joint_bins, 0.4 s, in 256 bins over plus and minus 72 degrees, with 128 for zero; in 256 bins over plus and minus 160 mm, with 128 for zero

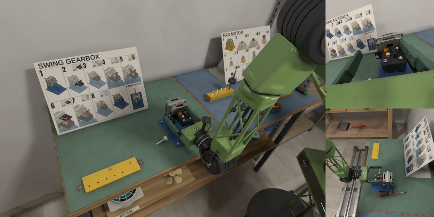R joints -12 42 134 -120 88 -3, 783 -62 115, 67 -74 0, -74 -67 0, 104. Torso joints 562. Base. Camera 795 536 680, 7 -74 -67, -98 -16 8

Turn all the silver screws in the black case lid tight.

126 128 127 130 128 127 255 128 128 128 128
